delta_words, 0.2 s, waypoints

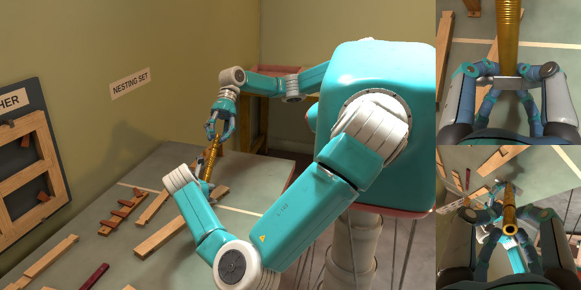R -20 465 971, -26 70 -66, 87 -12 -47, 31, tips 0 -22 123, 22 0 123, 0 22 123, -22 0 123. L -71 599 839, 16 72 68, 86 -44 27, 28, tips 0 21 122, 22 0 121, 0 -21 121, -21 0 121. Base. Camera 1482, -2 45 89, 100 4 0

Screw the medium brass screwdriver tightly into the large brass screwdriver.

R right 1 tipaway 7 ccw 18 tipleft 17 open 1i501500500m500501500r500500500 L up 2 tipaway 1 close 15t502472482i460507465m511530478r531510478 B500500500
